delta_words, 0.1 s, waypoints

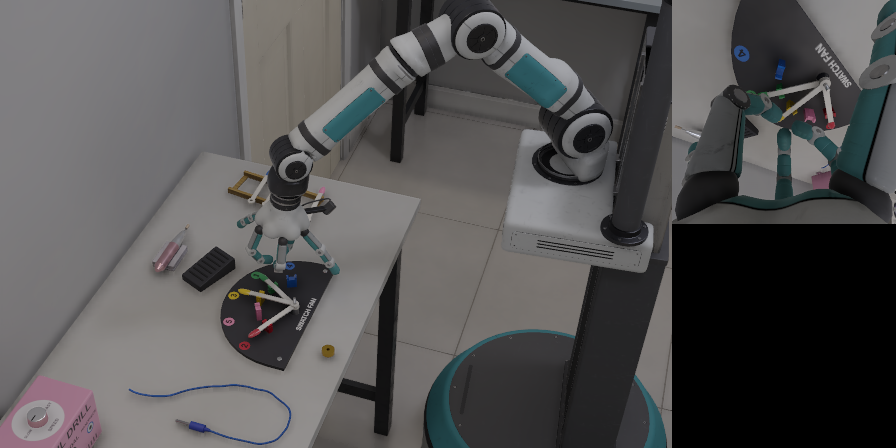R -115 1404 1523, -14 99 -4, -50 -10 -86, 18, tips 0 -17 133, 113 -37 129, 10 14 133, -10 14 132, -112 -36 129. Base. Camera 2300, 0 65 76, 100 0 0

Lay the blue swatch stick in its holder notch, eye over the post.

R left 13 up 18 away 73 tipnear 5 cw 17 tipleft 11 open 1t500499500i499501500m500500500r500500500l500500500 B500500500
